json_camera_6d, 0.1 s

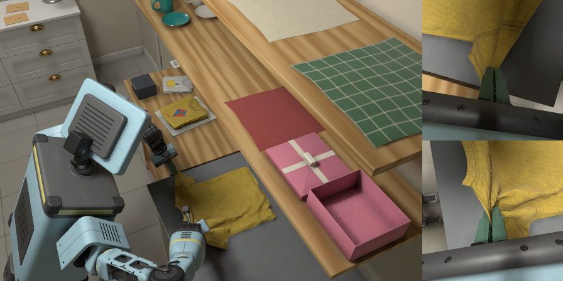R -56 350 1582, 6 17 98, 86 -51 3, 3. L -162 139 1811, 44 77 46, -86 52 -4, 1. Base. Camera 1449, -2 -71 -71
{"right": {"position": [-0.056, 0.350, 1.582], "rotation": [-0.511, -0.842, 0.174, 0.857, -0.514, 0.033], "gripper": 0.003}, "left": {"position": [-0.162, 0.139, 1.811], "rotation": [0.271, 0.376, -0.886, -0.856, 0.516, -0.043], "gripper": 0.001}, "base": [0.000, 0.000, 0.000]}

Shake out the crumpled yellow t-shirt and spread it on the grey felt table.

{"right": {"position": [-0.077, 0.365, 1.584], "rotation": [-0.491, -0.852, 0.183, 0.871, -0.486, 0.074], "gripper": 0.000}, "left": {"position": [-0.182, 0.152, 1.812], "rotation": [0.288, 0.371, -0.883, -0.870, 0.487, -0.079], "gripper": 0.000}, "base": [0.000, 0.000, 0.000]}
